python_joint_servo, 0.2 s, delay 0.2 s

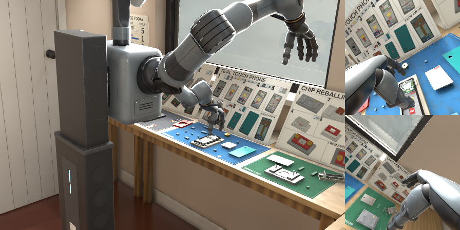R joints 51 133 -31 117 121 -62 18, 466 -422 437, 1 0 -100, 100 0 1, 96, tips 17 -13 122, 29 106 123, 6 107 125, -18 107 121. L joints 73 32 -92 111 36 -87 115, 510 -48 60, 0 1 -100, -98 -21 0, 41, tips 17 -4 124, 26 -79 125, 6 -44 75, -13 -40 66. Torso joints 643. Base. Camera -720 -1128 667, 63 70 -32, 75 -66 3
right.servo_j([0.888, 2.313, -0.542, 2.050, 2.110, -1.074, 0.311])
right.gripper.move(0.096)
right.move_thumb(0.017, -0.013, 0.122)
right.move_index(0.029, 0.106, 0.123)
right.move_middle(0.006, 0.107, 0.125)
right.move_ring(-0.018, 0.107, 0.121)
left.servo_j([1.281, 0.557, -1.610, 1.933, 0.628, -1.521, 2.003])
left.gripper.move(0.041)
left.move_thumb(0.017, -0.004, 0.124)
left.move_index(0.026, -0.079, 0.125)
left.move_middle(0.006, -0.044, 0.075)
left.move_ring(-0.013, -0.040, 0.066)
torso.move(0.643)
base.move(0.000, 0.000, 0.000)

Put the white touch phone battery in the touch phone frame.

left.servo_j([1.304, 0.438, -1.607, 1.843, 0.649, -1.545, 2.037])
left.gripper.move(0.029)
left.move_thumb(0.017, -0.011, 0.123)
left.move_index(0.026, -0.072, 0.124)
left.move_ring(-0.013, -0.040, 0.067)
